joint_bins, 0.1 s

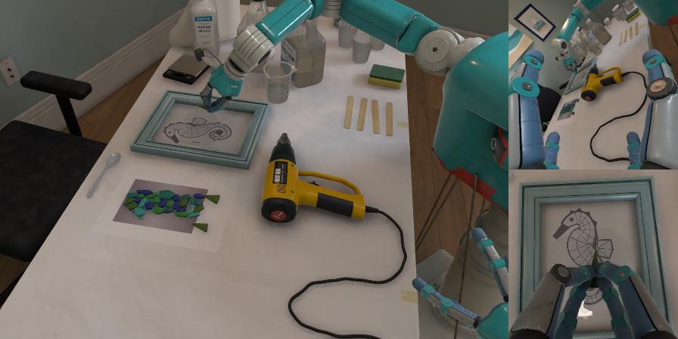R joints 40 98 -35 103 65 -74 -149, 482 -605 85, 35 -42 -83, -92 0 -39, 8, tips 0 -6 121, 8 0 124, 0 15 126, -12 0 126. L joints 52 31 -6 92 -59 89 -142, 458 112 211, -30 -94 -15, -95 31 -3, 126, tips 0 73 123, 73 0 123, 0 -73 123, -73 0 123. Torso joints 274. Camera 902 257 778, -38 -60 -70, -84 55 -1

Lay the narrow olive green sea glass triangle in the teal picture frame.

123 134 127 129 131 135 129 0 128 128 128 128 128 128 128 128 128 128 128 128 128 128 128 128 128 128 128 255 128 128 128 128 128 128 128 128 128 128 128 128 128
